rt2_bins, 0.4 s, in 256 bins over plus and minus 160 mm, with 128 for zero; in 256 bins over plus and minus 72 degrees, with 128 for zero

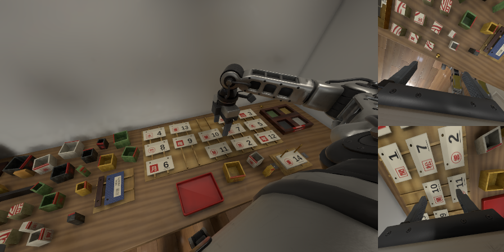R 377 -355 94, 0 0 -100, -97 26 0, 71. L 299 312 154, 0 0 -100, 0 -100 0, 110. Base. Head -31 45. Camera 110 -42 486, 60 -36 -71, -52 -86 0

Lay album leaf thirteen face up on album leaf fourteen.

0 189 175 128 128 128 127 90 128 128 128 128 128 128 0 128 128 128 128 128
